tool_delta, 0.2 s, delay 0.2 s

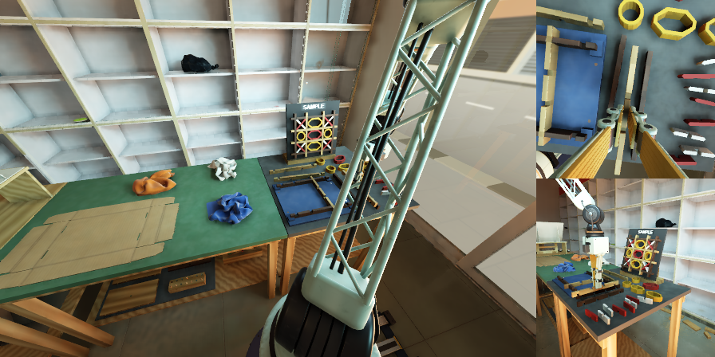R 465 577 713, 1 100 1, 97 -1 25, 11. Base. Camera 651, 0 61 79, 100 0 0

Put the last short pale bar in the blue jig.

R507418475500500500489
